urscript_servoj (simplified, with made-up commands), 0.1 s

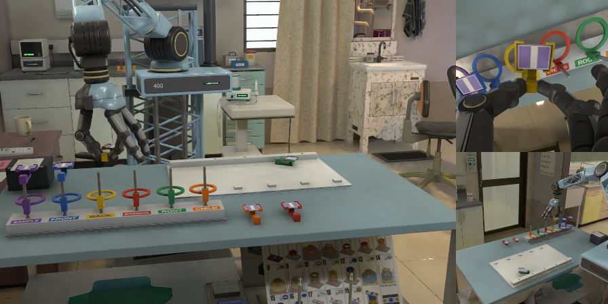R joints 43 56 40 74 -34 63 -64, 820 -288 183, 0 4 -100, 45 89 4, 9, tips 0 -18 175, 30 94 176, 0 15 177, -30 102 174. Torso joints 603. Base. Camera 2092 -330 524, -93 26 -27, 27 96 -1
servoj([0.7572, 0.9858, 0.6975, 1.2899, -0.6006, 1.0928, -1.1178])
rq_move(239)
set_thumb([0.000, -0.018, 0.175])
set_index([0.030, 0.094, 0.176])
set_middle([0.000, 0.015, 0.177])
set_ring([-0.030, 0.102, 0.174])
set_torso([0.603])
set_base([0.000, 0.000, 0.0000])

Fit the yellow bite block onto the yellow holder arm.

servoj([0.7599, 1.0438, 0.7347, 1.2005, -0.6465, 1.1541, -1.3812])
rq_move(255)
set_thumb([0.000, 0.001, 0.167])
set_middle([0.000, -0.016, 0.161])
set_ring([-0.030, 0.108, 0.170])
